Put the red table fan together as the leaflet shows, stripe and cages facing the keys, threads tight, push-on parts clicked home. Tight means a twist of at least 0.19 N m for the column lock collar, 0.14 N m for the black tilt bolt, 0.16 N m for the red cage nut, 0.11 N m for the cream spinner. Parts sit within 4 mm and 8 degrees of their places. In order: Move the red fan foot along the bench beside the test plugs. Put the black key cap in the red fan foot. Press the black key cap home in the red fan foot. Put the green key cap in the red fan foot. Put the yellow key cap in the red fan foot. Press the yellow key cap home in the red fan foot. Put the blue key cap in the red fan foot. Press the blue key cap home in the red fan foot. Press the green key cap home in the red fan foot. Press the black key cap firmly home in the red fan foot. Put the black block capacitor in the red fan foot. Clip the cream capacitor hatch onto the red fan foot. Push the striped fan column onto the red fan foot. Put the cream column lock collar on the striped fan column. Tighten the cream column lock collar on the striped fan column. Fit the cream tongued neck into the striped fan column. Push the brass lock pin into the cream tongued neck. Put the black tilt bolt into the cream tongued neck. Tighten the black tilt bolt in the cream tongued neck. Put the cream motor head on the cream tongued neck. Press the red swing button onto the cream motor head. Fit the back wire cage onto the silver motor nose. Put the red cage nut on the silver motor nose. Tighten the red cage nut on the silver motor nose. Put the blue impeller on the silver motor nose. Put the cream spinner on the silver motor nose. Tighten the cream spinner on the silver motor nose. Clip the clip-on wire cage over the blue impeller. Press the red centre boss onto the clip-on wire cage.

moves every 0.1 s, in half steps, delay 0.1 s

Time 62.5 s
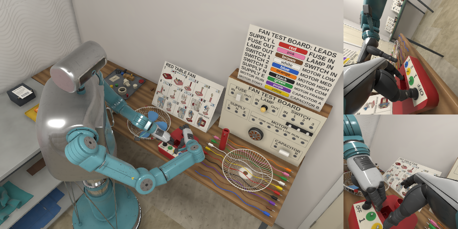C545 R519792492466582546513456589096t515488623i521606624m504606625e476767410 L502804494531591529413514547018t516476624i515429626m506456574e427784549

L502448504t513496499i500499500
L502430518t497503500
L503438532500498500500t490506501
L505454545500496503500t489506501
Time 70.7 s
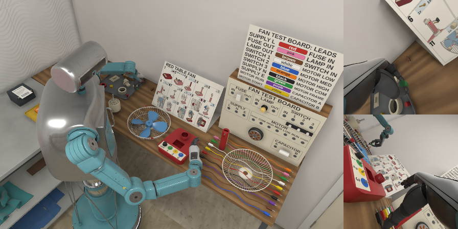C545 R541799475530570564489435576096t515488623i521606624m504606625e466775403 L455798600480598493451484414008t515470624i515439625m507455563e379753592

L569496419492530500500
L564496418490530499500
L563496417491528498500
L562498415493528496500
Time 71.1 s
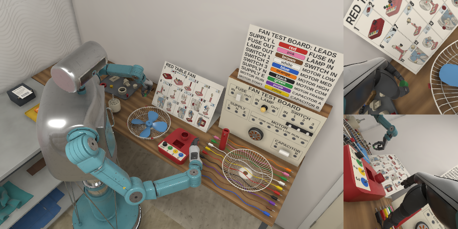C545 R541799475530570564489435576096t515488623i521606624m504606625e466775403 L468797582478597493433480428008t515470624i515439625m507455563e394756594

L559498413491528495500
L556498413491528495500
L554498411493528496500
L550500410494528495500
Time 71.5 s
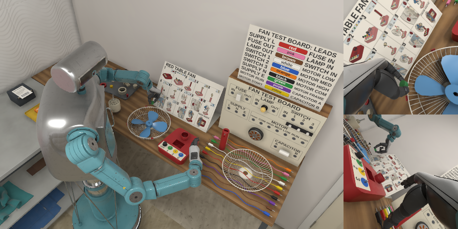C545 R541799475530570564489436576096t515488623i521606624m504606625e466775403 L481797564479597492419478445008t515470624i515439625m507455563e409764588

L546500409495528493500
L544500408495528493500
L541500408495528493500
L540500406497528492500
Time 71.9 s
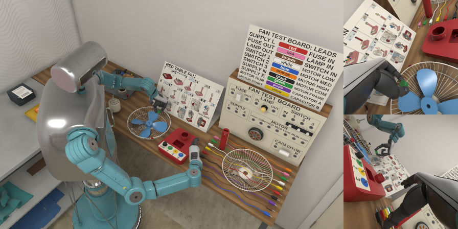C545 R541799475530570564489435576096t515488623i521606624m504606625e466775403 L490797544482598494409481464008t515470624i515439625m507455563e421770579

L537502409497526492500
L533502411498526490500
L530504408498526490500
L527504408498526490500
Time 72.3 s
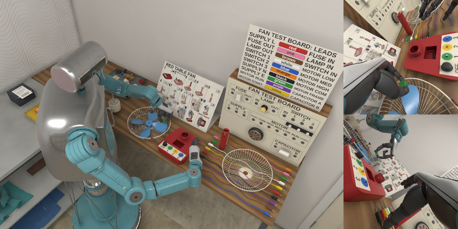C545 R541799475530570564489435576096t515488623i521606624m504606625e466775403 L498798524487599496402487483008t515470624i515439625m507455563e431774568

L525504414500526489500
L522506420500524489500e528504466
L517508429500522492500
L514506434501520493500
